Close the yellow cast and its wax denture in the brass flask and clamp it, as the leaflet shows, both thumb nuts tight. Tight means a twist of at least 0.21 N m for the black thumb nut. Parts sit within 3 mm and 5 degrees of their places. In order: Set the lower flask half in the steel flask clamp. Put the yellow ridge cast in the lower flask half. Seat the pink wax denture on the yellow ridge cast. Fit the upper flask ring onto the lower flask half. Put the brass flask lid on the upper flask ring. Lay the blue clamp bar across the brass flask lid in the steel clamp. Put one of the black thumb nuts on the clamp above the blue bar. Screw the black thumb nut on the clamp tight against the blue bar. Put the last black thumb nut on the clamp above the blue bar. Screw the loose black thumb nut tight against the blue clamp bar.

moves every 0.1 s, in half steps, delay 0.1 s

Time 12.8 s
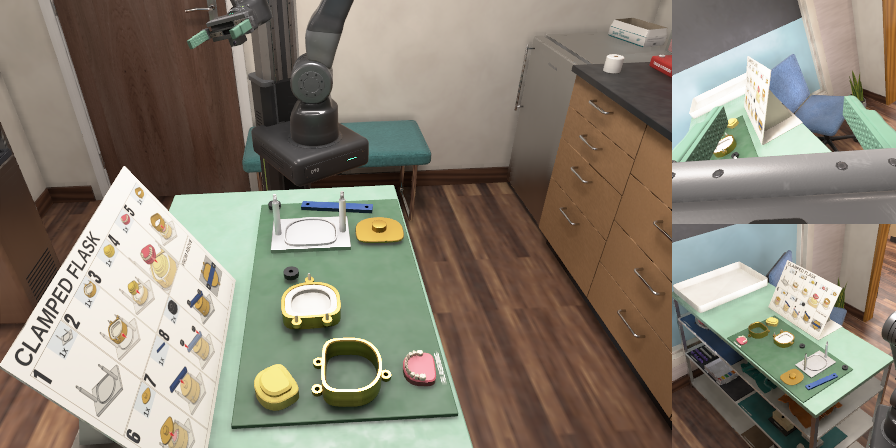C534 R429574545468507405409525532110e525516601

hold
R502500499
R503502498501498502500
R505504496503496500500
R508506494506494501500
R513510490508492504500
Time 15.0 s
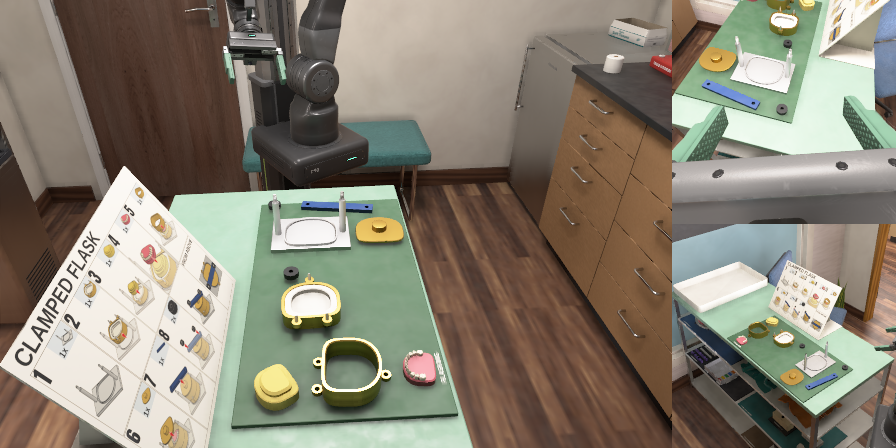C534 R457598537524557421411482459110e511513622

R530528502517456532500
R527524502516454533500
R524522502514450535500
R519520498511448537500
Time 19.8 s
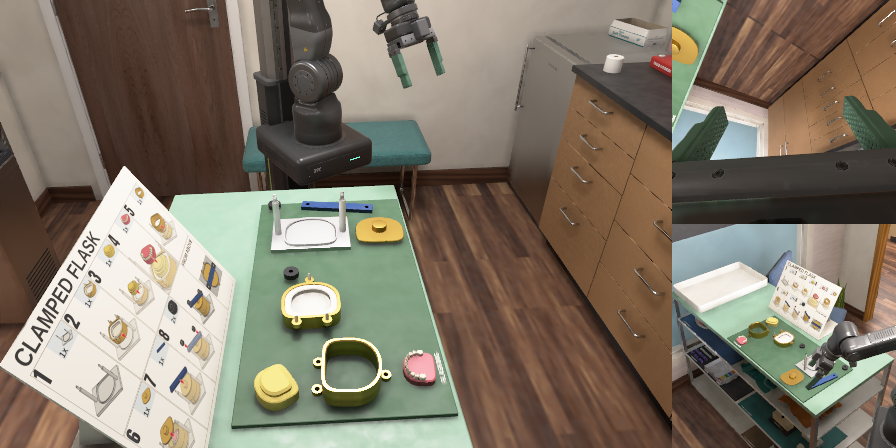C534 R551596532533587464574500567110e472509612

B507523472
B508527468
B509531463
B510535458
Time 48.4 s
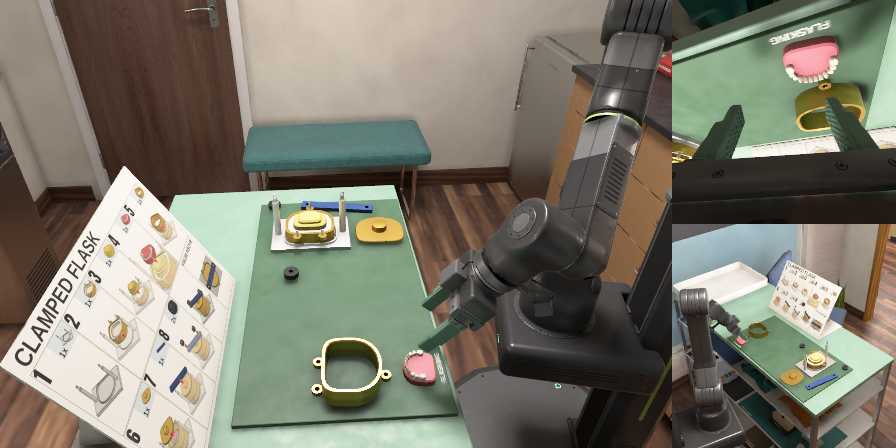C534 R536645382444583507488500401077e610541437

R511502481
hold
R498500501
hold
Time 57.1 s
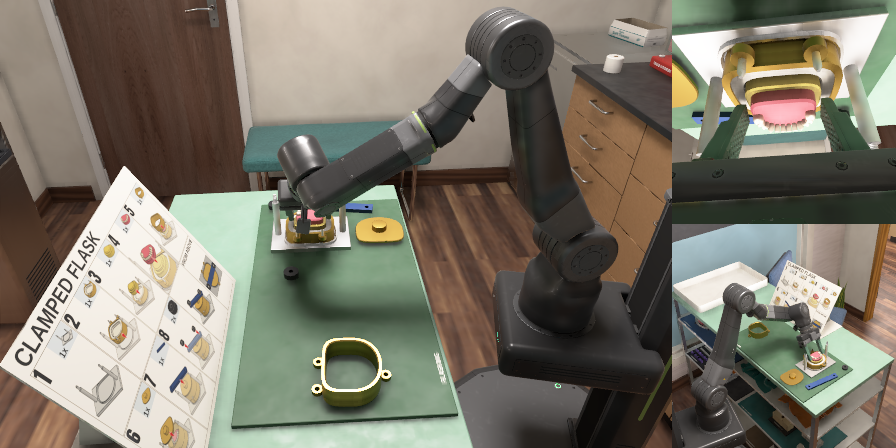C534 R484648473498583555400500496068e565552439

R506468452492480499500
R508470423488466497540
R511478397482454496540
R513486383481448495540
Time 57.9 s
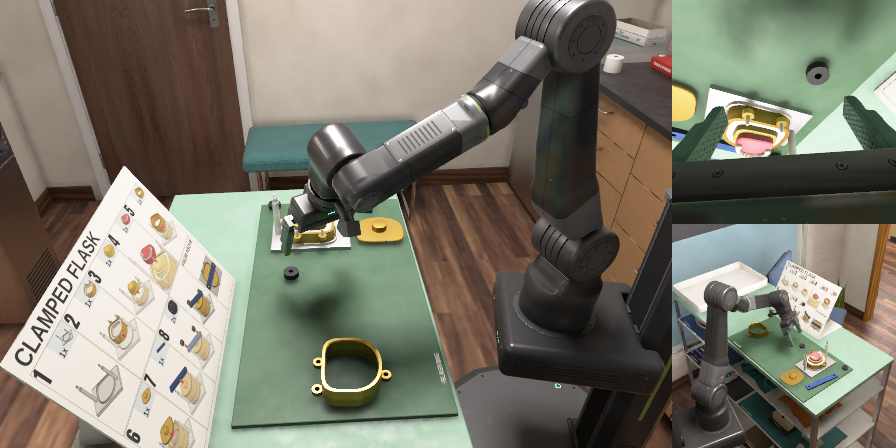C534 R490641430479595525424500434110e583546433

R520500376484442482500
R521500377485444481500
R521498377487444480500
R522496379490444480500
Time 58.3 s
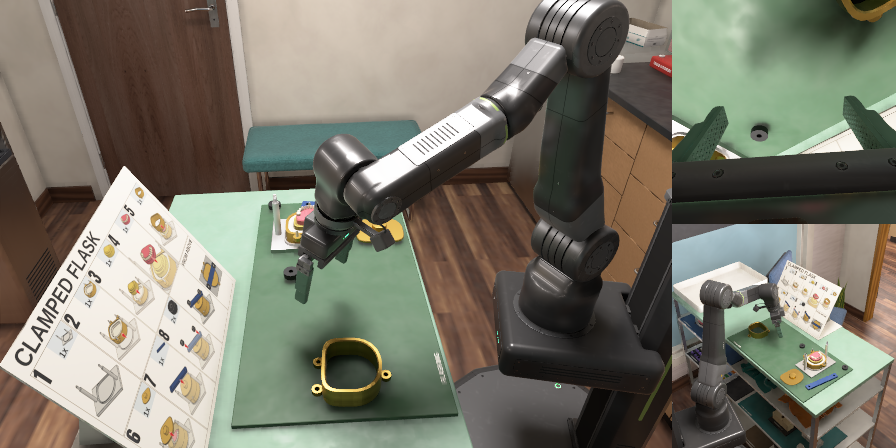C534 R494641406484598509454501411110e583547427

R522494382491444479500
R521494397495450481500
R516496419496462485500
R511496449497476490500
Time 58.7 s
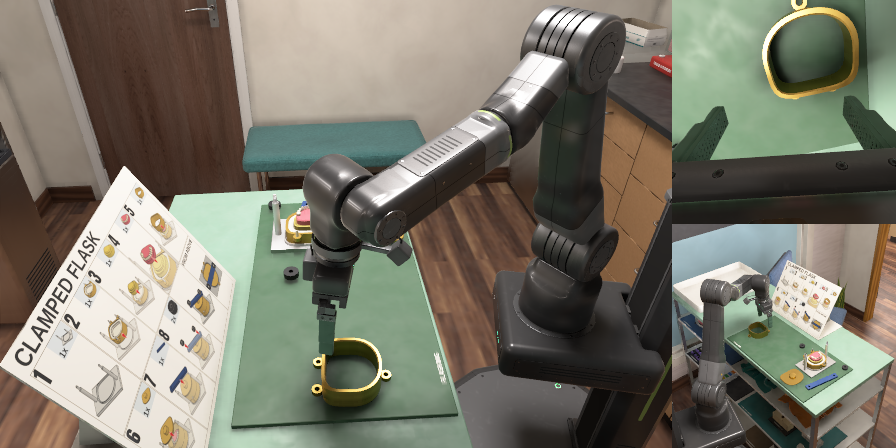C534 R498640380497600501495500400110e578550419

R507498479498490494500
hold
hold
hold
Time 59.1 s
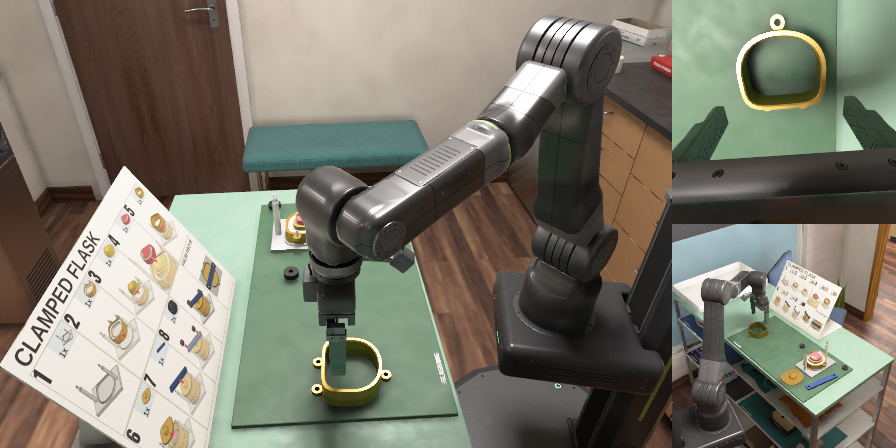C534 R499640377500600500499500400110e577551417

hold
hold
hold
R500498503
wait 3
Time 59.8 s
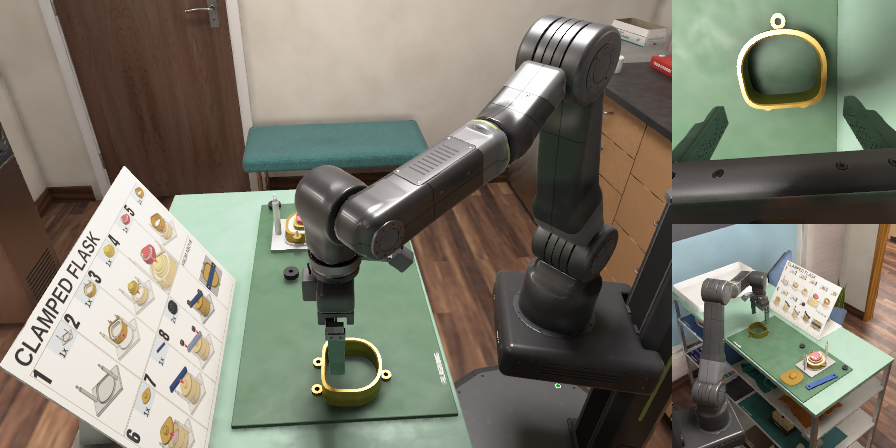C534 R499640377500600500499500400110e577551417

R502514503
R502532503
R501548502
R501558502
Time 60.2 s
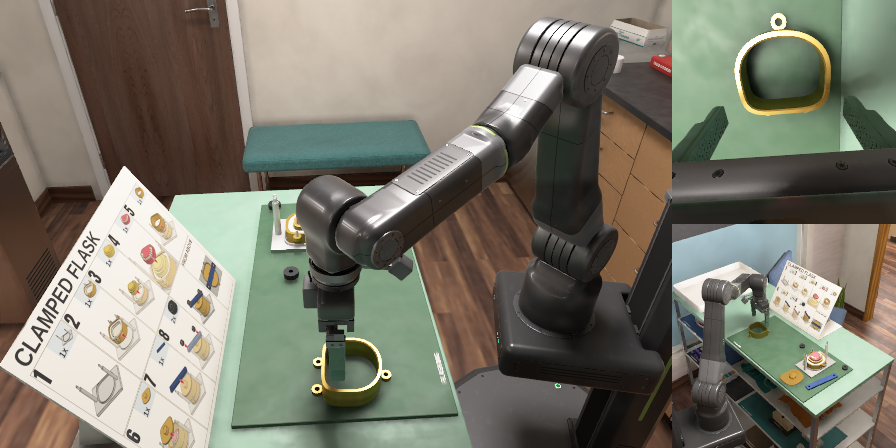C534 R499646377500600500499500400110e576552416

R501558502
R501548502
R501534502
R501520502
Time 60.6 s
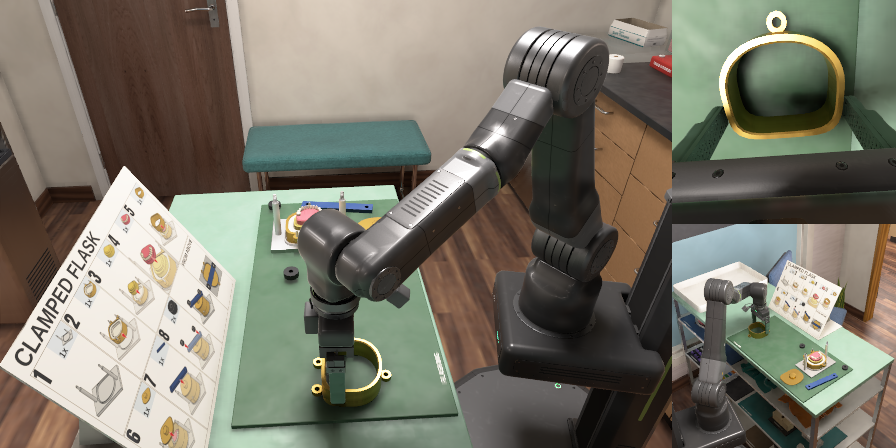C534 R499657377500600500499500400110e572554414

hold
hold
R503498500501500502460
R503498500501500502460
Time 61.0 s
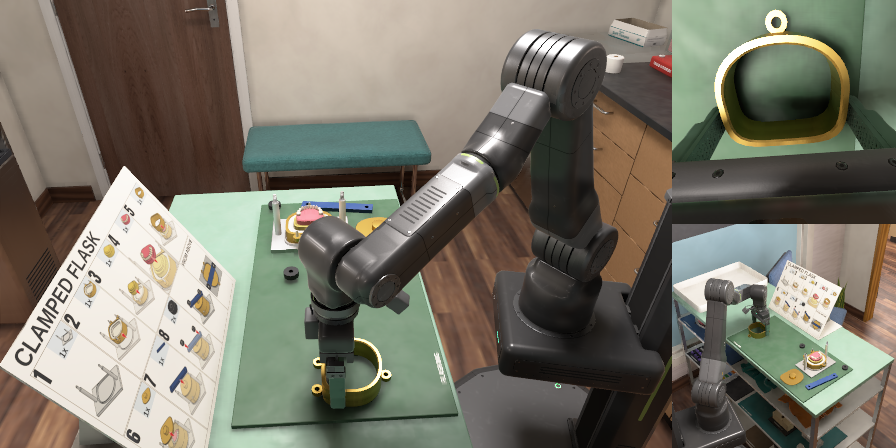C534 R499658377500600500499500400110e572555413

R501498502500500500460
hold
hold
R503498500500500500490
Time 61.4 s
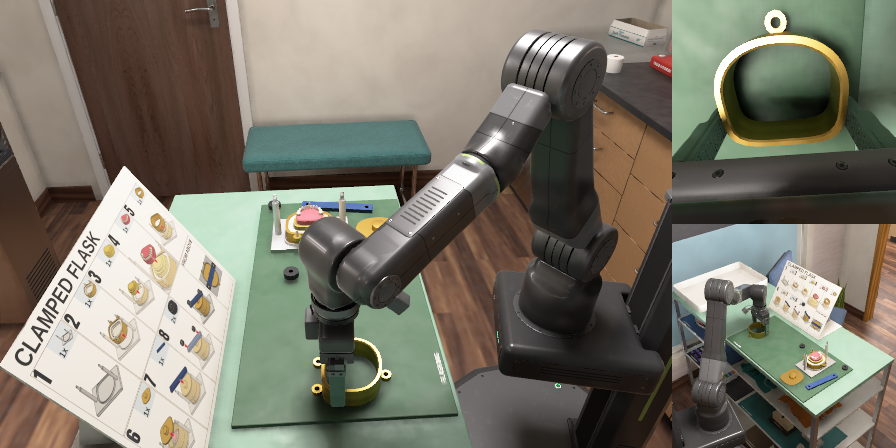C534 R499658377500600500499500400103e572555413

R503498500500500500490
R503498500498500501490
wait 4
R500488513500494500500
R497476528500484500500
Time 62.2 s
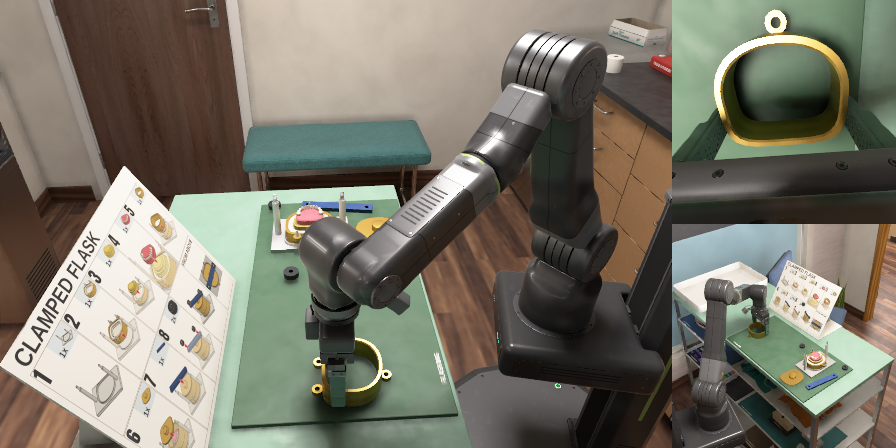C534 R499658378500600501501501400103e572554414

R491462557498464501500
R488454585500446500500
R484456606500434500500
R481462619500426500500
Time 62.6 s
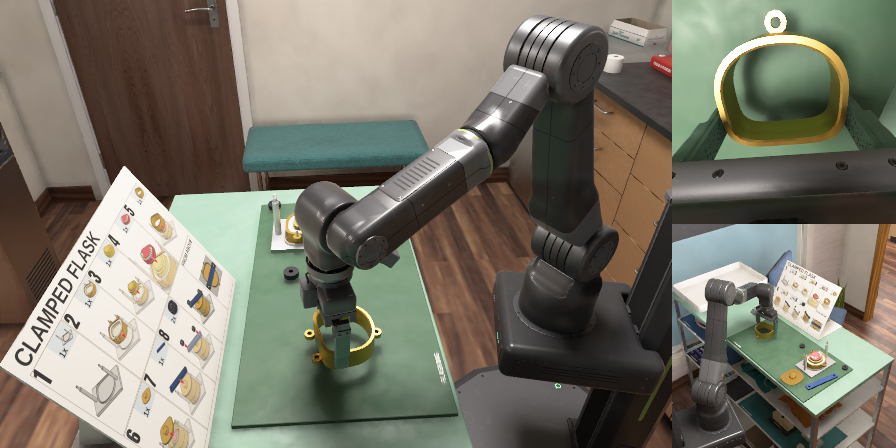C534 R495649398499600499545500411103e575551423

R479462623502422499500
R480462624502420499500
R479462623501422502500
R480462624501422502500
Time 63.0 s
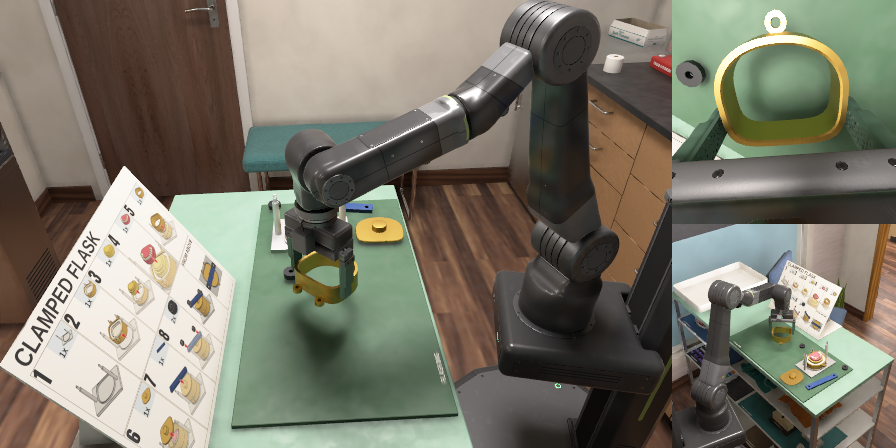C534 R490642425500600499588500452103e576548433

R482462623503424500500
R482466620503428500500
R484474614503444500500
R488484605503462500500
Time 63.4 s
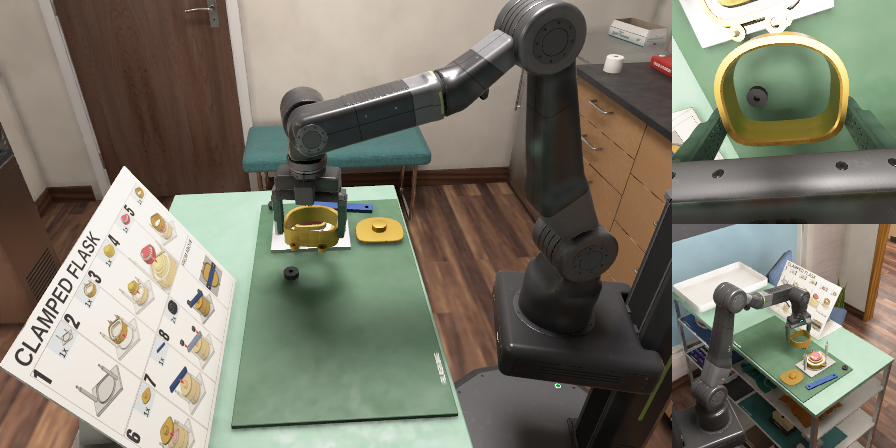C534 R486637448500600499600500495103e574548441

R494496593502482499500
R497506581500494500500
R500518561
R501524540
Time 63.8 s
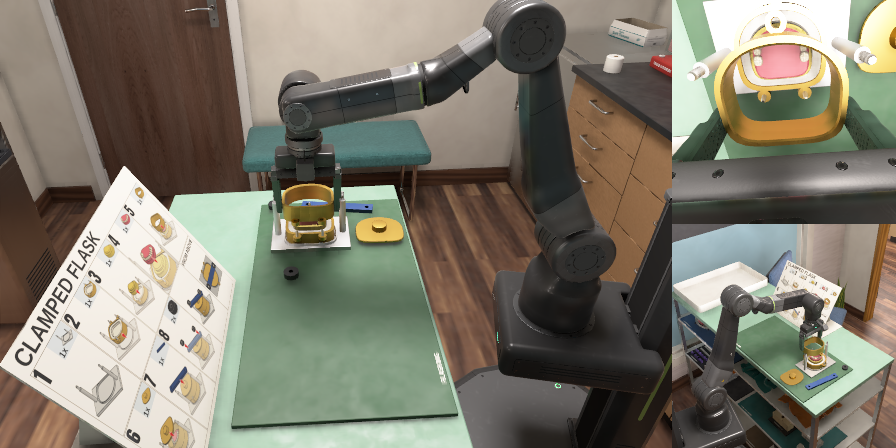C534 R485640466500600499600500504103e570550447

R500524520
R501520504
R502510499
hold
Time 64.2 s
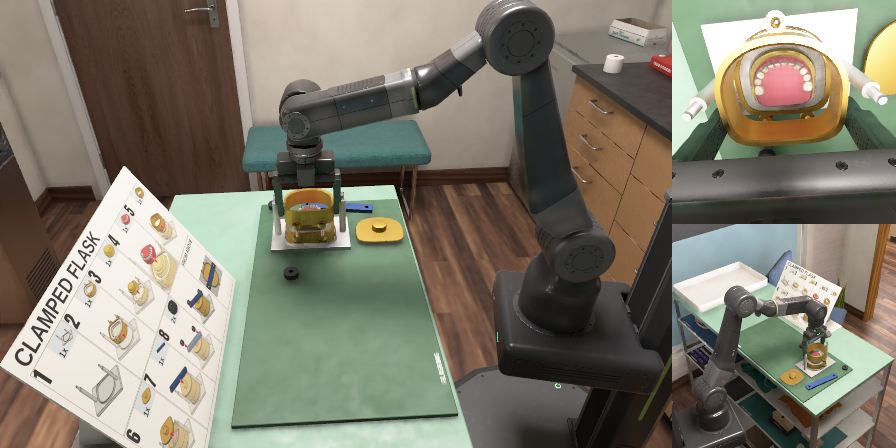C534 R485644468500600499600500504103e568551448

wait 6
R503496498
R503496498501500502500
hold
hold
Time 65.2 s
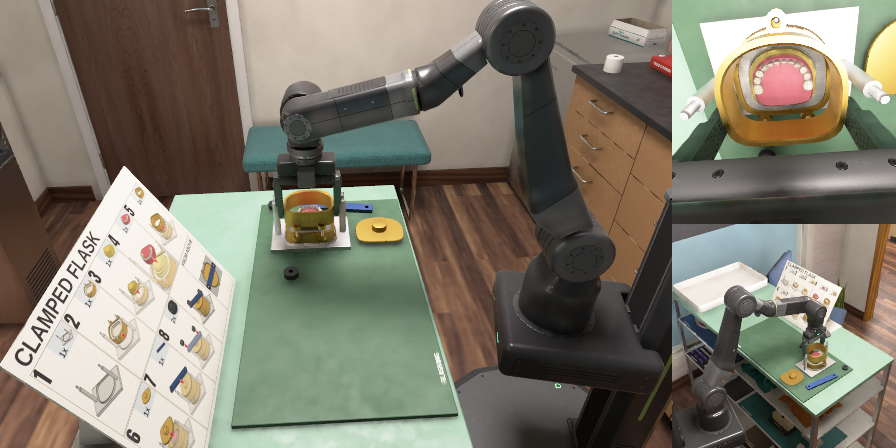C534 R485644468500600500600500504103e569550448

R501500502
R502504503
R502512503
R501516502
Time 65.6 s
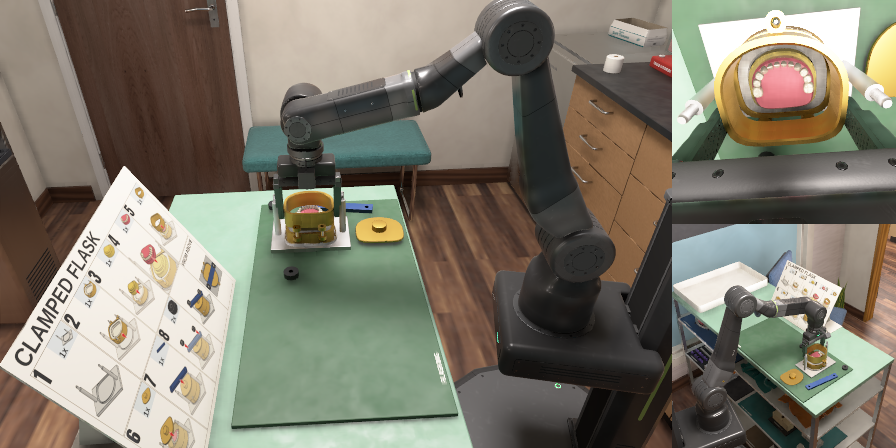C534 R485646468500600500600500504103e568551448

R500514500
R503510500
R503504500
hold
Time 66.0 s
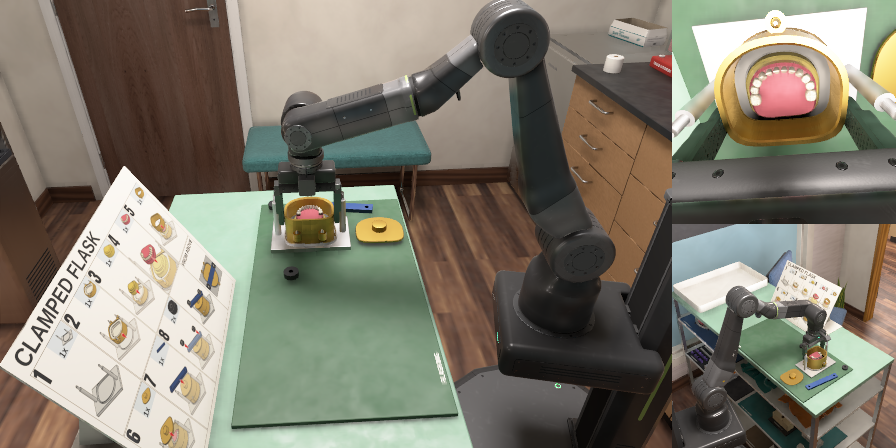C534 R485649468500600500600500504103e567551448

hold
hold
hold
R502502499500500500510
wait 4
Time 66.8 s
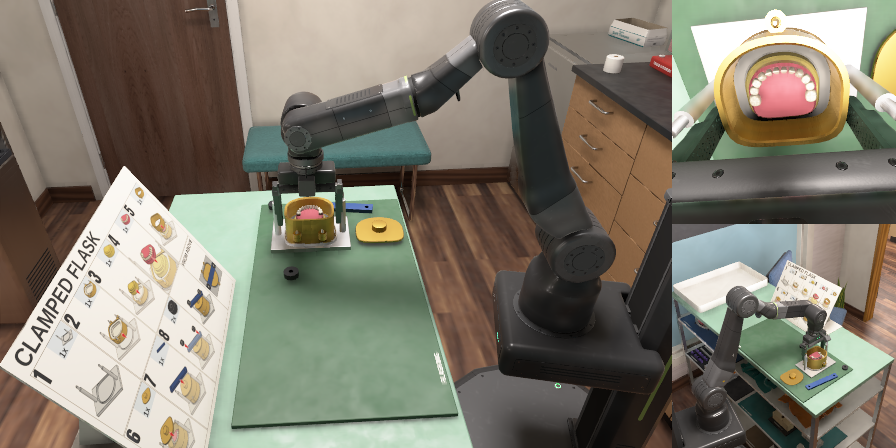C534 R485649468500600500600500504110e566552448

hold
R503490500
R503476500
R503454500
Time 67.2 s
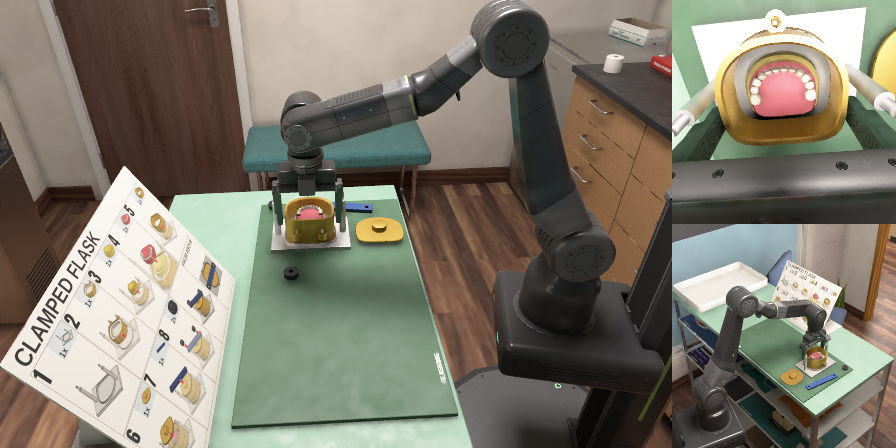C534 R485647468500600500600500504110e567551448

R506430501500504500500
R520424502494512499460
R538436506486524501460
R557458511480536503460
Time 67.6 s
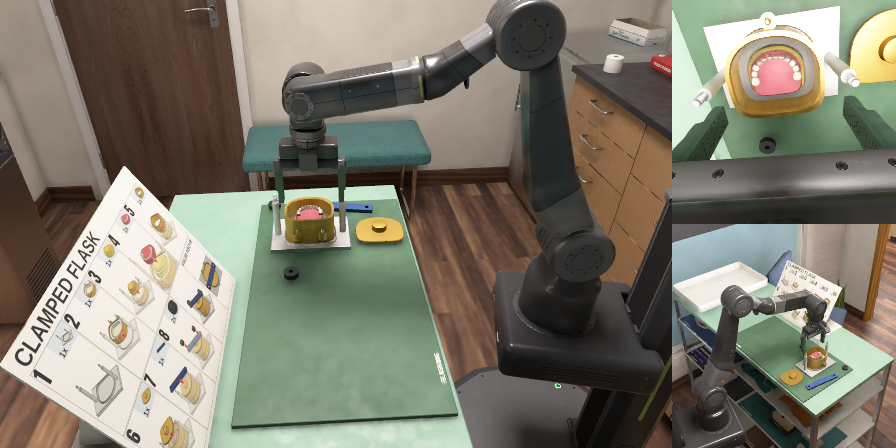C534 R489633469500600495600500494107e575548449

R572480515475546504460
R581494516472554507471
R581498516471556512500
R581498516473556514500
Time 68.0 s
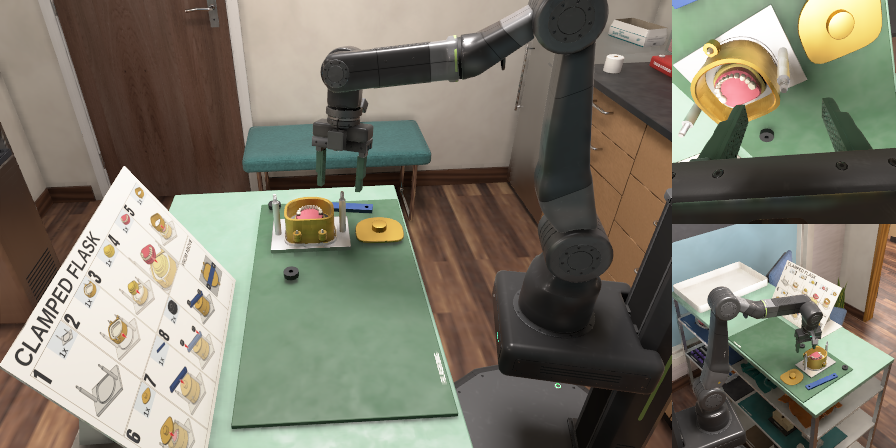C534 R507630473485596475587501451056e593542451

R579500517474554515500
R576512519478552517500
R572532520482552519500
R562544518485544517500
